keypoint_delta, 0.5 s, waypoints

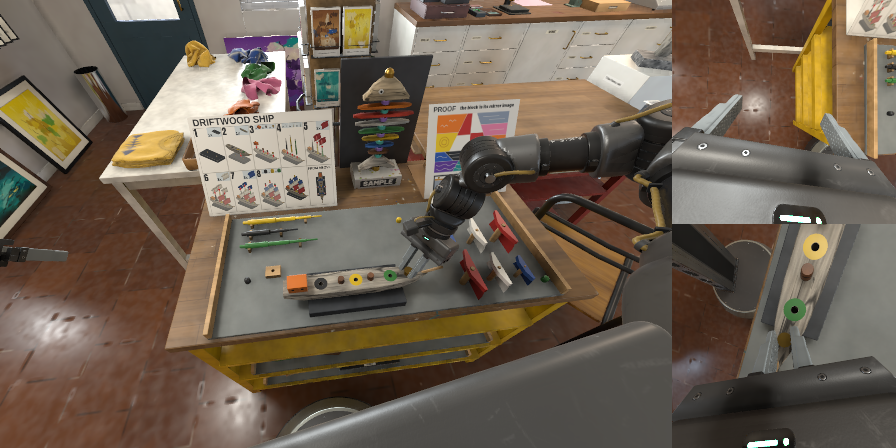R 174 554 326, -32 91 -25, -60 0 80, 18. L -613 446 297, 5 87 50, 100 0 -8, 110. Base. Camera 1450, 0 76 64, 100 0 0

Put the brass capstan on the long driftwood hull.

R500500499514500482485500520 L500500500 B500500500
